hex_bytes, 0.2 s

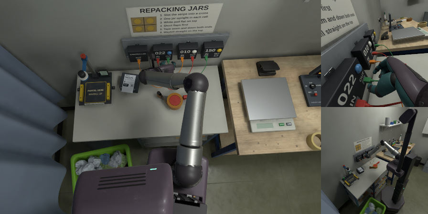R 46 1116 661, 6 64 77, 100 0 -8, 19, tips 15 23 124, 15 71 125, 7 43 74, -10 40 66, -21 39 59. Base. Camera 1353, 0 95 32, 100 0 0

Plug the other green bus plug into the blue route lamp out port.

85882A654800800800CCE800800800800800800800800800800800800800800800800800800
